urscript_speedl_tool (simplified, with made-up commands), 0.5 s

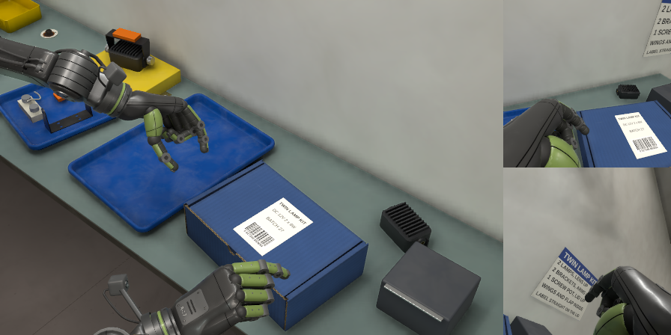R 29 734 546, 82 44 36, 42 -90 13, 33, tips 15 14 124, 15 80 126, 7 44 74, -10 41 66, -22 39 60. L -102 735 826, 45 77 -46, -72 1 -69, 32, tips 15 -14 124, 15 -79 126, 6 -43 75, -10 -40 66, -21 -39 59. Base. Camera 913, 0 68 73, 100 -1 0

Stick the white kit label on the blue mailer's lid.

right: speedl(in_tool([-0.001, 0.000, -0.001, 0.00, 0.00, 0.00]), a=5)
right: rq_move(169)
right: set_thumb([0.000, 0.000, 0.000])
right: set_index([0.000, 0.000, 0.000])
right: set_middle([0.000, 0.000, 0.000])
right: set_ring([0.000, 0.000, 0.000])
right: set_little([0.000, 0.000, 0.000])
left: speedl(in_tool([-0.010, 0.006, -0.019, 0.00, 0.02, -0.01]), a=5)
left: rq_move(170)
left: set_thumb([0.000, 0.000, 0.000])
left: set_index([0.000, 0.000, 0.000])
left: set_middle([0.000, 0.000, 0.000])
left: set_ring([0.000, 0.000, 0.000])
left: set_little([0.000, 0.000, 0.000])
set_base([0.000, 0.000, 0.000])
